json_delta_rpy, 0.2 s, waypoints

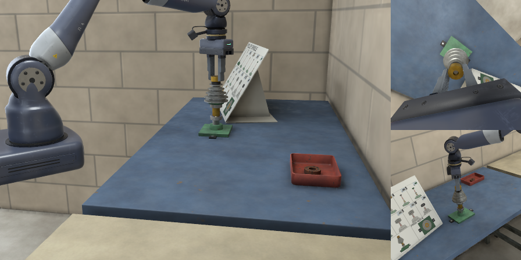R 622 -76 188, 0 0 -100, -14 99 0, 34. Base. Camera -176 -1168 382, 53 81 -27, 84 -55 -1

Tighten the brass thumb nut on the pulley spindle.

{"arm": {"position": {"x": 0.1, "y": -0.1, "z": 0.2}, "rotation": {"roll": 0.2, "pitch": -0.4, "yaw": 0.0}, "grip": 0.45}, "base": {"forward": -0.1, "left": -0.2, "turn_left": 0.0}}
